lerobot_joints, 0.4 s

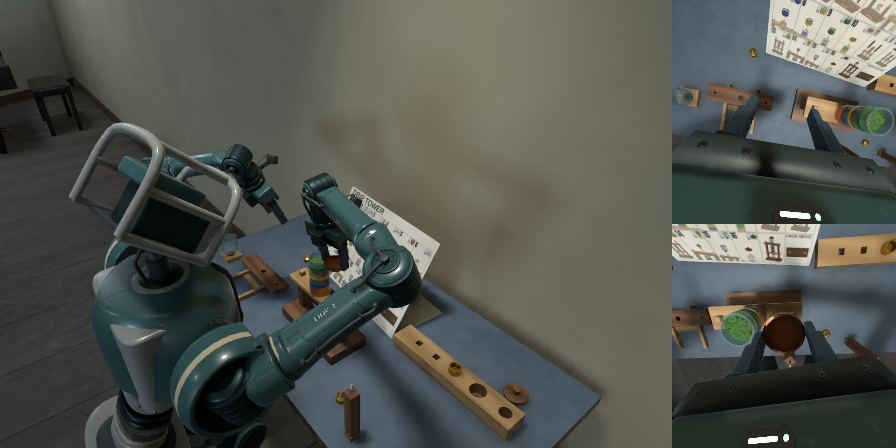R joints 114 15 -90 96 -75 92 -108, 424 5 287, 17 2 -99, 16 -99 1, 55. L joints 126 68 -97 125 -85 90 -124, 414 269 305, 42 0 -91, -2 -100 0, 69. Torso joints 282. Base. Camera -98 -717 924, 51 69 -51, 80 -60 -3
{"right_j1.pos": 114.4, "right_j2.pos": 15.2, "right_j3.pos": -89.8, "right_j4.pos": 95.9, "right_j5.pos": -75.3, "right_j6.pos": 91.6, "right_j7.pos": -108.3, "right_grip.pos": 50, "left_j1.pos": 125.5, "left_j2.pos": 67.9, "left_j3.pos": -96.7, "left_j4.pos": 124.6, "left_j5.pos": -85.0, "left_j6.pos": 90.0, "left_j7.pos": -124.4, "left_grip.pos": 63, "t1.pos": 281.5, "forward.pos": 0.0, "left.pos": 0.0, "turn_left.pos": 0.0}

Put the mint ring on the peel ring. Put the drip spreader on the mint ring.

{"right_j1.pos": 115.4, "right_j2.pos": 3.0, "right_j3.pos": -88.9, "right_j4.pos": 83.5, "right_j5.pos": -74.2, "right_j6.pos": 91.3, "right_j7.pos": -112.7, "right_grip.pos": 41, "left_j1.pos": 125.6, "left_j2.pos": 67.6, "left_j3.pos": -96.8, "left_j4.pos": 124.5, "left_j5.pos": -85.1, "left_j6.pos": 90.0, "left_j7.pos": -124.1, "left_grip.pos": 63, "t1.pos": 281.9, "forward.pos": -0.2, "left.pos": 0.0, "turn_left.pos": 0.0}
